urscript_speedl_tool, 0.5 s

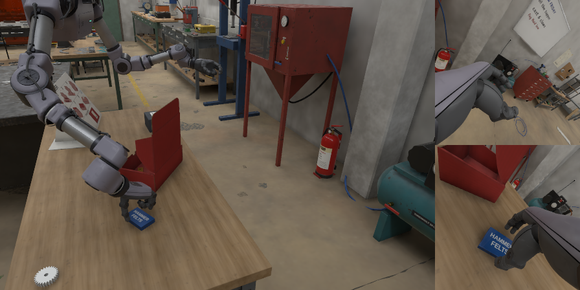R -246 628 764, 1 100 1, 64 -2 77, 67, tips 15 6 124, 24 89 126, 5 87 125, -11 40 66, -27 38 59. L -12 370 1566, 39 26 -88, -91 -1 -41, 44, tips 15 -17 124, 23 -76 125, 5 -76 125, -11 -40 66, -27 -38 60. Base. Camera 1447, 1 45 89, 100 -1 0

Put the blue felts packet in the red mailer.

speedl(in_tool([0.001, 0.000, 0.033, 0.00, 0.00, 0.00]), a=5) # right
rq_move(121) # right
set_thumb([0.000, 0.012, 0.000]) # right
set_index([-0.001, -0.014, 0.000]) # right
set_middle([0.000, -0.016, 0.000]) # right
set_ring([0.000, 0.000, 0.000]) # right
set_little([0.000, 0.000, 0.000]) # right
speedl(in_tool([0.000, 0.000, 0.000, 0.00, 0.00, 0.00]), a=5) # left
rq_move(139) # left
set_thumb([0.000, 0.000, 0.000]) # left
set_index([0.000, 0.000, 0.000]) # left
set_middle([0.000, 0.000, 0.000]) # left
set_ring([0.000, 0.000, 0.000]) # left
set_little([0.000, 0.000, 0.000]) # left
set_base([0.000, 0.000, 0.000])
